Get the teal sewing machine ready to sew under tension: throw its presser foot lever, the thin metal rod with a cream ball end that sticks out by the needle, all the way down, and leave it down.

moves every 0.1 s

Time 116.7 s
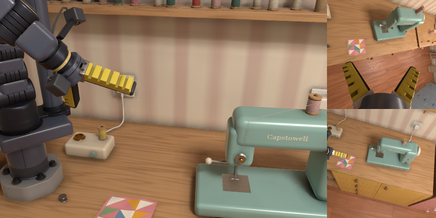C527 R473554365553577535582463457088e411496376

R500500500500500500460
R505503505498501501460
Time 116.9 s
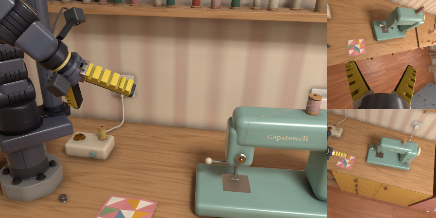C527 R473554365553577535582463457083e411496376

R512509514495502503460
R520514524493503504460
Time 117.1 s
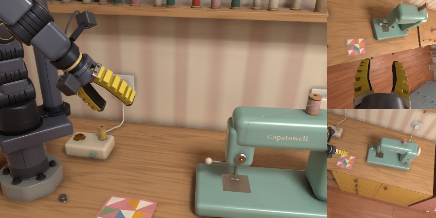C527 R476557370552580530582463457040e414495379

R525518532492503504460
R527523537492503505472
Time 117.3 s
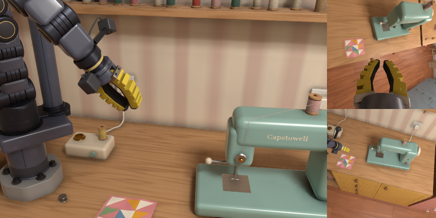C527 R482561377549584524583463458003e419494384

R529525537492504505500
R529525538492504505500
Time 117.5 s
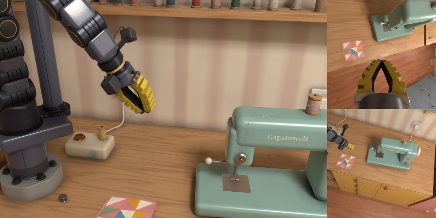C527 R489567386546587517583464457000e428494391

R528525538492504505500
R528528538492503505500
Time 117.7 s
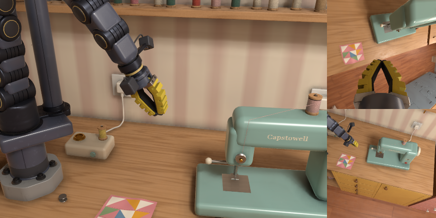C527 R495573394543590511583465457000e437494399

R528529536491503504500
R528530535492503504500
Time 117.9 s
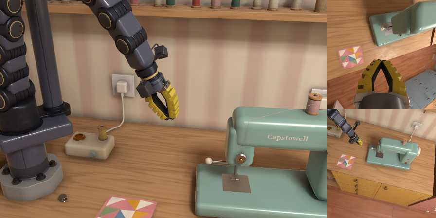C527 R501580402540592503584465458000e447497409

R528531533493503503500
R528535532496502502500
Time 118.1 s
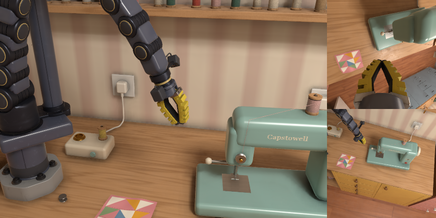C527 R507587409537593498584465458000e456501418

R528537529
R524537523
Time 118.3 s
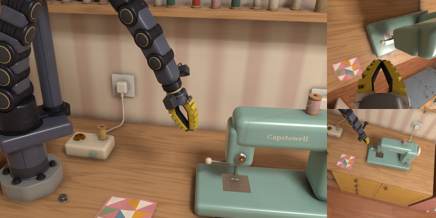C527 R512593414537593497584465457000e465508424

R521535516
R516531509500500500500
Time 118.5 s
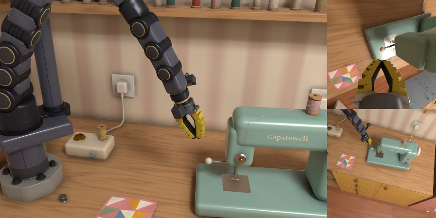C527 R518603419537593497584466457000e471514426

R511525504
R508514501
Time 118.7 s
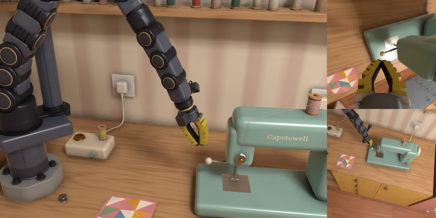C527 R520607419537593497584466458000e476519427

R503506500
hold
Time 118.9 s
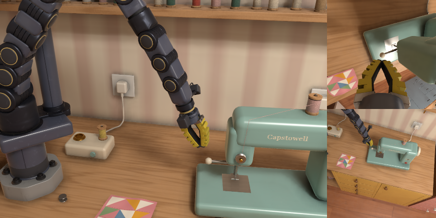C527 R520608419537593497584465458000e477520426

hold
R501501500
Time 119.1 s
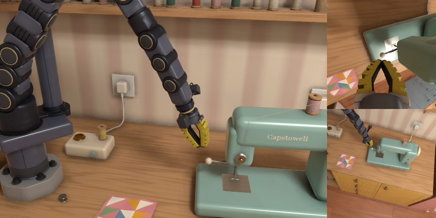C527 R520608419537593497584465458000e477520426

R504505499
R507510497
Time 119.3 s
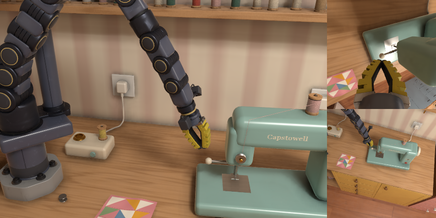C527 R521610419537593497584465458000e478521426

R508515496
R508517496
